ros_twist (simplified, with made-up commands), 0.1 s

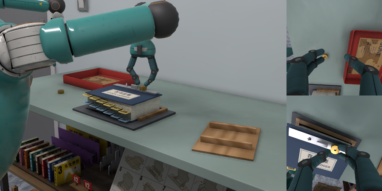R 535 -176 110, 0 0 -100, 42 -91 0, 17, tips 0 -18 145, 12 17 147, -12 17 147. L 515 287 122, -1 1 -100, 100 2 -1, 50, tips 0 34 145, 12 -33 147, -12 -33 146. Base. Camera -376 -979 406, 72 63 -28, 66 -75 1

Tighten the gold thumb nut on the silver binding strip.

right_twist: {linear: {x: 0.000, y: 0.000, z: 0.000}, angular: {x: -0.01, y: 0.00, z: 2.13}}
right_gripper: {position: 0.017}
right_thumb: {thumb_x: 0.000, thumb_y: 0.000, thumb_z: 0.000}
right_index: {index_x: 0.000, index_y: 0.000, index_z: 0.000}
right_middle: {middle_x: 0.000, middle_y: 0.000, middle_z: 0.000}
left_twist: {linear: {x: 0.000, y: 0.000, z: 0.000}, angular: {x: 0.00, y: 0.00, z: 0.00}}
left_gripper: {position: 0.051}
left_thumb: {thumb_x: 0.000, thumb_y: 0.000, thumb_z: 0.000}
left_index: {index_x: 0.000, index_y: 0.000, index_z: 0.000}
left_middle: {middle_x: 0.000, middle_y: 0.000, middle_z: 0.000}
cmd_vel: {linear: {x: 0.000, y: 0.000}, angular: {z: 0.00}}
